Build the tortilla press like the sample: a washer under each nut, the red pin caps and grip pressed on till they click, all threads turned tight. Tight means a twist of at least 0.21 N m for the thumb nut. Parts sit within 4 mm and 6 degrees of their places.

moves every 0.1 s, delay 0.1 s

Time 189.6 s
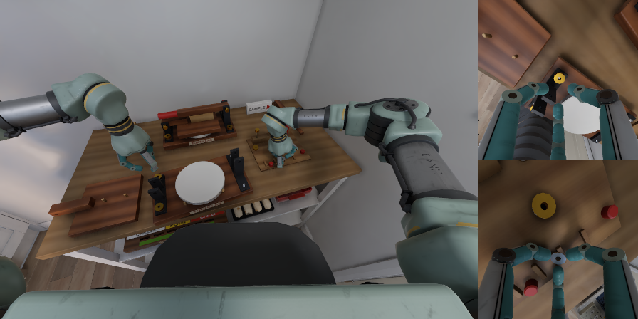C550 R544633363530595508569484430024t500480633i518510633m482510633e583553322 L421603332500600500507500600035t500525646i522487647m478488647e368540286

Rt500503500i496498500m504498500
R501500499t500503500i496498500m504498500
Rt500500499i499499499m502499499
Rt500502497i496498497m504497496
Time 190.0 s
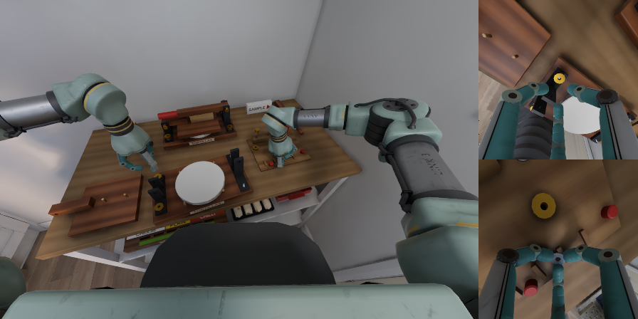C550 R544633363530595508569484429018t500484633i514509633m485509633e583553322 L421603332500600500507500600035t500525646i522487647m478488647e368540286

R501500499m505497496
hold
hold
hold
R500495499
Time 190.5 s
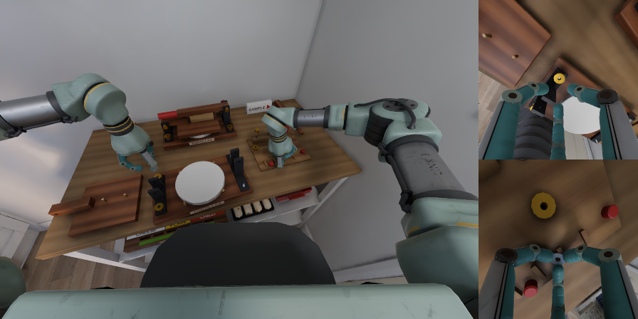C550 R544633363530595508569484430017t500483632i514508632m485508632e583554322 L421603332500600500507500600035t500525646i522487647m478488647e368540286

R500492498
R500488498
R499484497501501501500
R492474491502507502500
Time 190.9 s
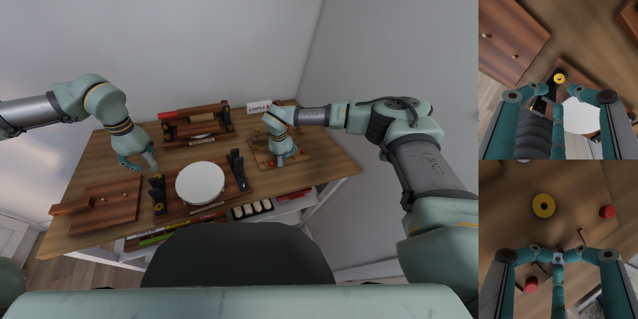C550 R544631363530595508569484430017t500483632i514508632m486508632e583552322 L421603332500600500507500600035t500525646i522487647m478488647e368540286

R483464484503515505500
R471457473504525508500
R461453464505534510500
R455453458506539512500
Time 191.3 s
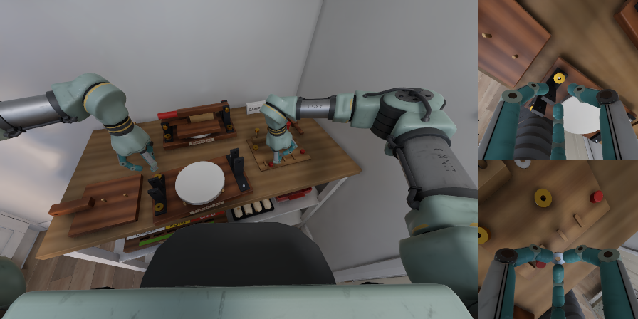C550 R538621358526596507557491419017t500483632i514508632m486508632e583548322 L421603332500600500507500600035t500525646i522487647m478488647e368540286

R452453455506542512500i498498499m504497497
R452453454505543512500
R451455454504544512500
R451464454503544512500
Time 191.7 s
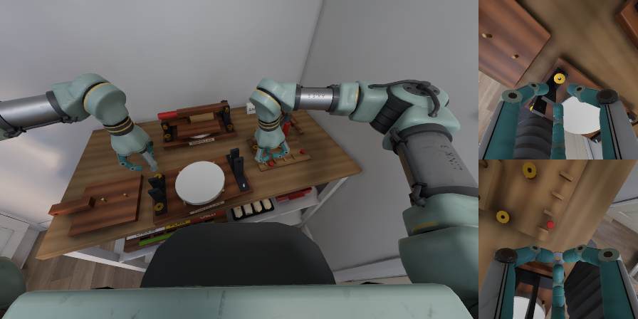C550 R522607344516599504517501402017t500483632i514508632m486508632e582545322 L421603332500600500507500600035t500525646i522487647m478488647e368540286

R452477455501544512500
R455498457500542511500e475536507
R460517462499538510500
R471538472499527507500
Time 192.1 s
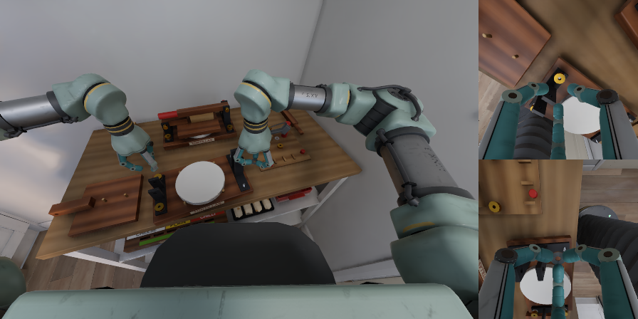C550 R507601331505600502472503404017t500483632i514508632m486508632e575549324 L421603332500600500507500600035t500525646i522487647m478488647e368540286

R483551483499516504500t500503499m503496498
R494554492
R499548497500503501500
R501533499
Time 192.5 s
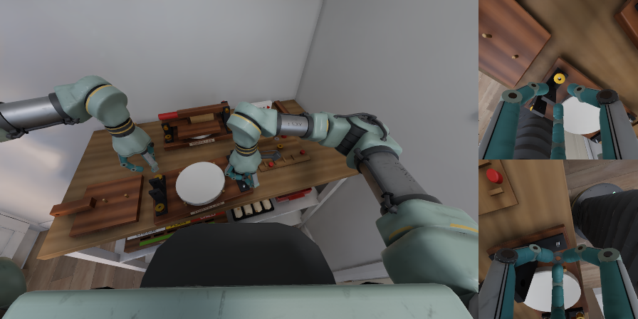C550 R501617326500600500454500411017t500483632i514508632m485507632e571565324 L421604332500600500507500600035t500525646i522487647m478488647e368540286

R501518499
hold
hold
hold
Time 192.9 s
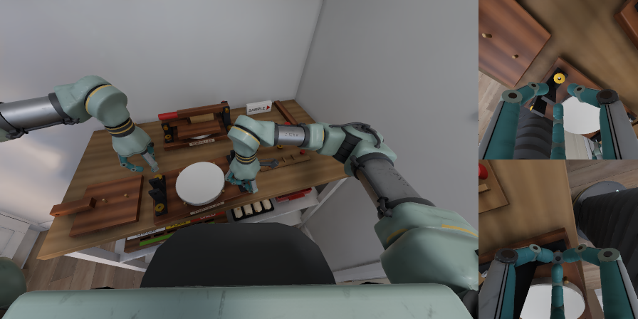C550 R501623326500600500454500411017t500483632i514508632m485507632e571571323 L421604332500600500507500600035t500525646i522487647m478488647e368540286

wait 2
R501500499
R500502499
R500504499
R500505499
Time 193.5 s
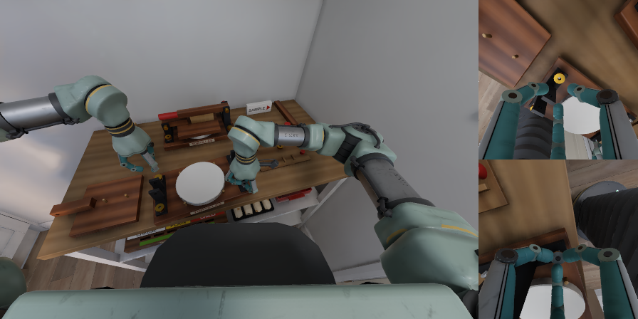C550 R501624326500600500454500411017t500483632i514508632m485507632e571571323 L421604332500600500507500600035t500525646i522487647m478488647e368540286

R500505499i497498498m504499497
R501505499
R501505499
R501506499
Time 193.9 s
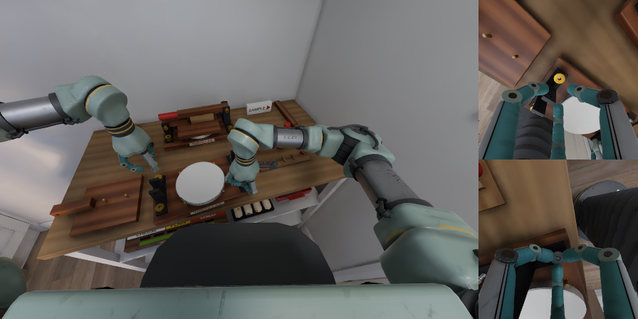C550 R501625326500600500454500411017t500483632i515507632m485507632e571572323 L421604332500600500507500600035t500525646i522487647m478488647e368540286

R501506499m504498498
R501505499499500500500
R501503499
hold
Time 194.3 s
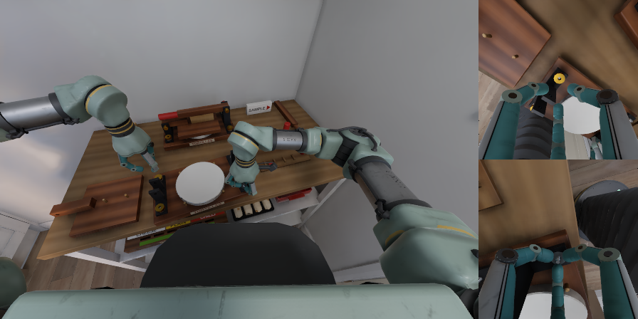C550 R501627326500600500454500411017t500483632i515508632m485507632e571574322 L421604332500600500507500600035t500525646i522487647m478488647e368540286

R501499499500500500500
hold
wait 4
R501498498t500501499i498499499m502499499
Rt500501500i499500500m501500500
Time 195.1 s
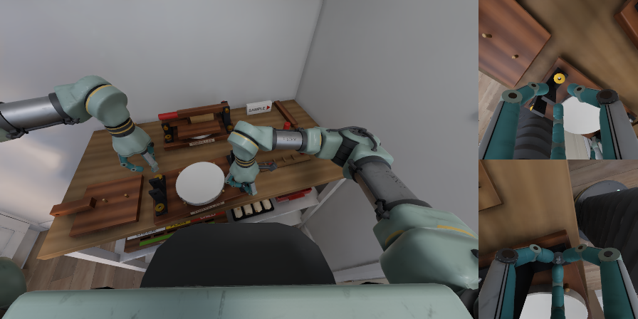C550 R501627326500600500454500411017t500483632i515508632m486507632e571574322 L421604333500600500507500600035t500525646i522487647m478488647e368540286

Rt500499500i501501500m499501500
Rt500497500i503502500m498501500
Rt500496500i504502500m496502500
Rt500496500i504502500m496502500
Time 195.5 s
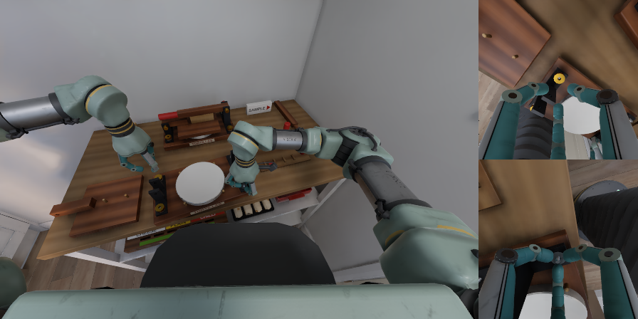C550 R501627325500600500454500411019t500482632i516508632m485508632e571574322 L421604332500600500507500600035t500525646i522487647m478488647e368540286

Rt500497500m497502500
Ri501501500m498502500
hold
Ri500501500
R501496499
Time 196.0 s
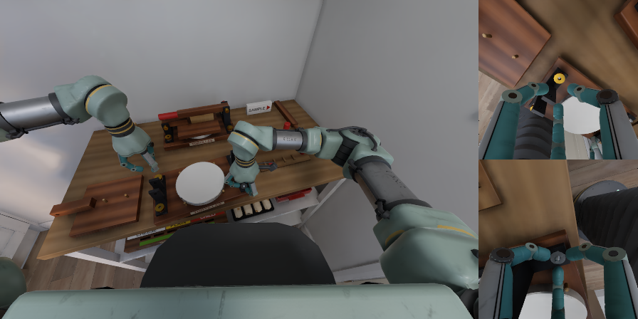C550 R501627326500600500454500411028t500478632i519510632m481511632e571574322 L421604332500600500507500600035t500525646i522487647m478488647e368540286

R501484499 L501496499
R501468499 L501494499
R500445500 L501493499
R500430500
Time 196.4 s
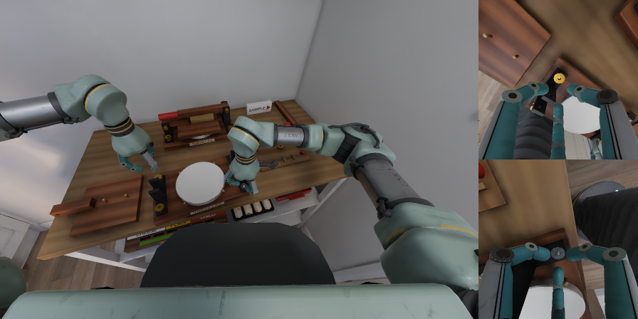C550 R501622326500600500454500411028t500478632i519511632m481511632e571571323 L421603332500600500507500600035t500525646i522487647m478488647e368540286

R500429499
R501439498
R501460498
R501478499
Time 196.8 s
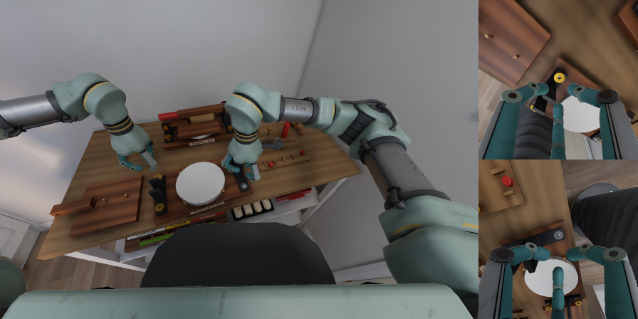C550 R501602326500600500454500411028t500478632i519511632m481511632e570557325 L421603333500600500507500600035t500525646i522487647m478488647e368540286

R501491499
hold
hold
hold
B502499495
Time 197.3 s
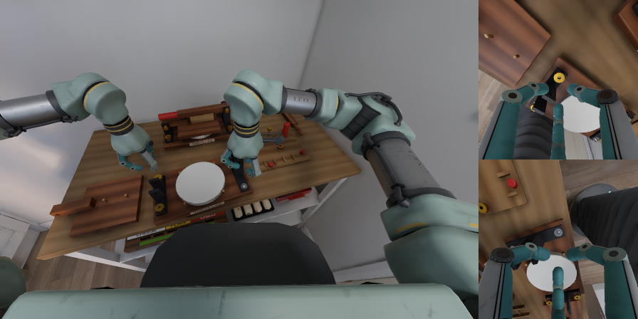C550 R501598326500600500454500411028t500478632i519511632m481511632e570553326 L421603333500600500507500600035t500525646i522487647m478488647e368540286

B507495482
B514490463
B520486447
B523484439
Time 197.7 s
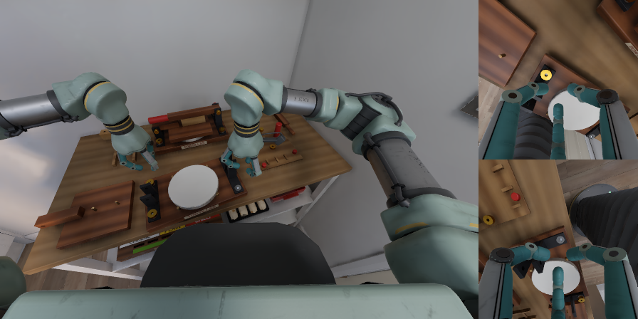C550 R501598327500600500454501411028t500478632i519511632m481511632e569553328 L422603333501600500507500600035t500525646i522487647m478488647e368540284

B523483439
B519485448
B513490463
B506496482
